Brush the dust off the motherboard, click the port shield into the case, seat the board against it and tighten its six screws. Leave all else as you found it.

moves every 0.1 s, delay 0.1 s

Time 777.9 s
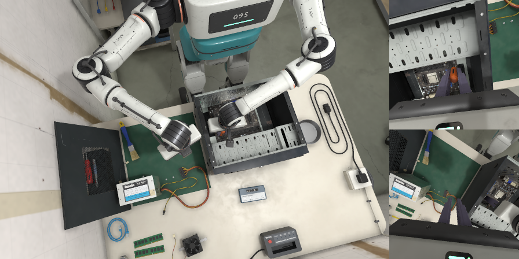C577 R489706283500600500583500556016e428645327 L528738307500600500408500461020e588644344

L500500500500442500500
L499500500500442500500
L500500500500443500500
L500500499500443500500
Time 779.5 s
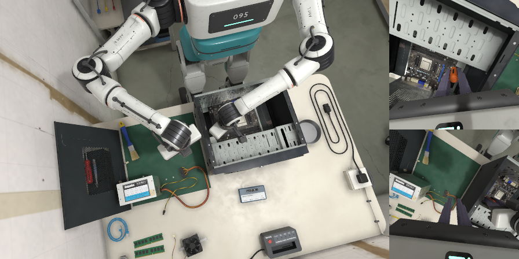C577 R489706283500600500583500556016e428645327 L528739306501600500415500447020e587645344

L501502500500558500500
L501502500500558500500
L500502500500558500500
L500502500500558500500e501505499
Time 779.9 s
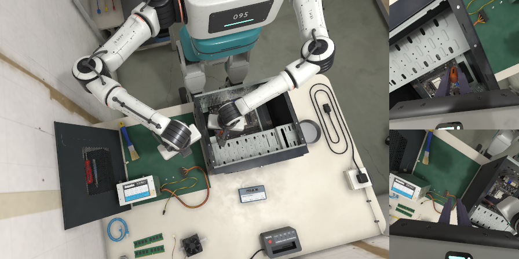C577 R489706283500600500583500556016e428645327 L528739307500600499405501532020e589648344

L501502500501558500500
L501502500501558500500
L501502500500557500500
L500502500500558500500
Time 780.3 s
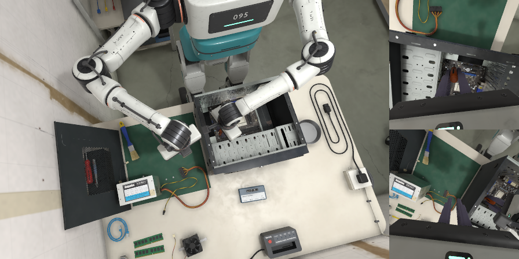C577 R489706283500600500583500556016e428645327 L528739307500600499464501593020e590650343

L500502500500558500500
L500502499500558500500
L500502499501558500500
L500502499500558500500
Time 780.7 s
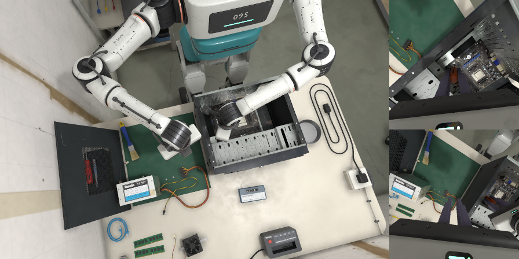C577 R489706283500600500583500556016e428645327 L528739306500600500549500587020e591653343

L500502500500558500500
L500502500500558500500
L500502500500558500500
L500502500500558500500
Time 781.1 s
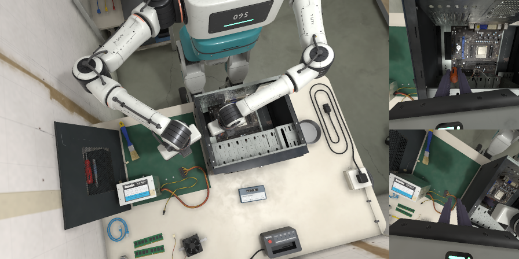C577 R489706283500600500583500556016e428645327 L528739306500600500598500518020e591655343

L500502500500558500500e499501500
L500502500500558500500
L500502500500554500500
L500502500500533500500
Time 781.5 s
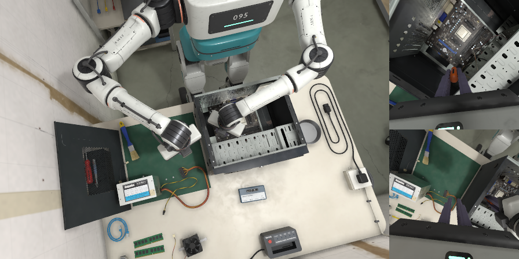C577 R489706283500600500583500556016e428645327 L528739306500600500578500438020e591656343

L500502500500511500500
L500502500500502500500
hold
hold
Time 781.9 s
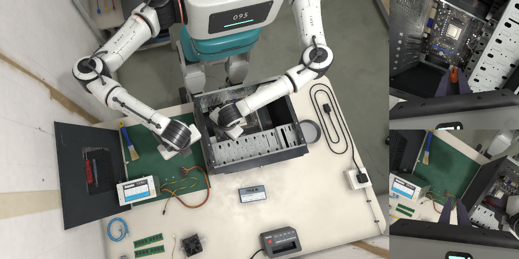C577 R489706283500600500583500556016e428645327 L528739306500600500571500430020e591656343

L500500500500499500500
L500498500500494500500
L500497500500474500500
L500498500500453500500
L500500500500444500500
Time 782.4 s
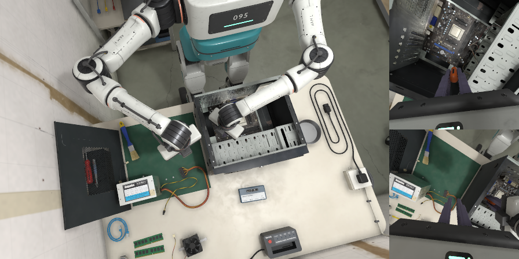C577 R489706283500600500583500556016e428645327 L528738306500600500588500452020e591655343

L500500500500443500500
L500500500500443500500
L500500501500443500500e501493501
L500500500500443500500
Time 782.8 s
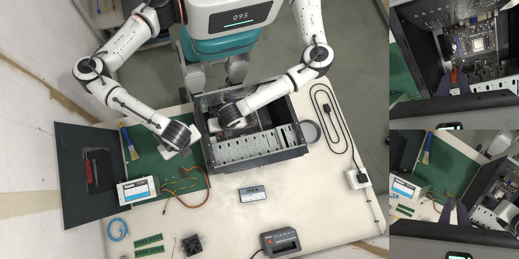C577 R489706283500600500583500556016e428645327 L528739306500600500593500536020e591653343

L500499500500442500500
L500500500500442500500
L500500500499443500500
L500500500500443500500
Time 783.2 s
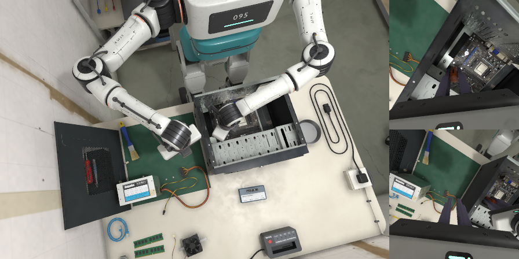C577 R489706283500600500583500556016e428645327 L528738306500600500532500595020e591652343

L500499501500442501500
L500499500500442500500
L500500500500443500500e498492501
L499500500500443500500
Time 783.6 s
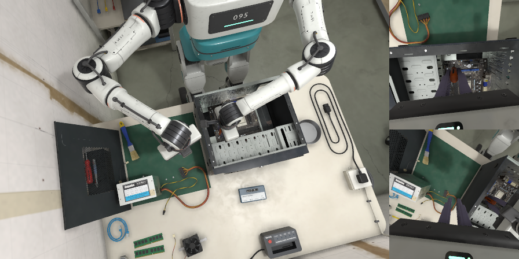C577 R489706283500600500583500556016e428645327 L528738306500600500448500585020e590649344

L500500500500442500500
L500500500500442500500
L500500500500443500500
L500499500500443500500
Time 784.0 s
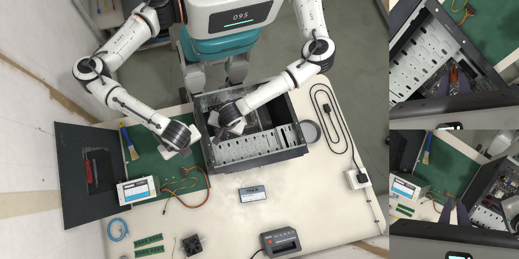C577 R489706283500600500583500556016e428645327 L528738307500600500401500515020e589647344

L500500500500443500500
L500500500500442500500
L500499500500442500500e493490501
L500500500500443500500
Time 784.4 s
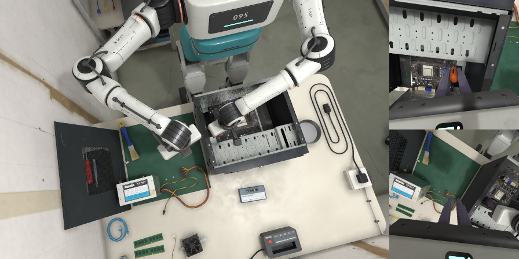C577 R489706283500600500583500556016e428645327 L528738306500600500426500433020e587643344

L500500500500443500500
L500500500500442500500
L500501500500446500500
L500501500500467500500
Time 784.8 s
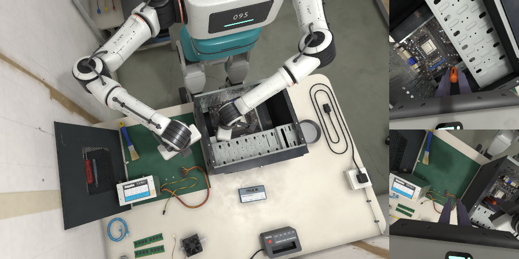C577 R489706283500600500583500556016e428645327 L528739306500600499503499400020e584639345

L500500500501489500500
hold
L500500500500500500500
hold
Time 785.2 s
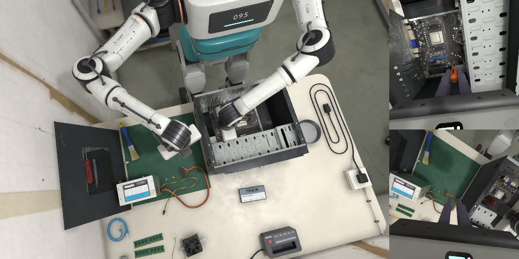C577 R489706283500600500583500556016e428645327 L528739306500600500522500402020e584639345

hold
L500502500500504500500
L500503501500508500500
L502502503500509500500
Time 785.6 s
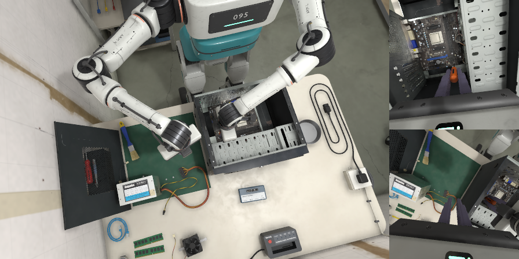C577 R489706283500600500583500556016e428645327 L528739306500600500518500402020e584640345

L503502503500509500500
L499502500501509500500
L496501497501510499500
L499500499501510499500
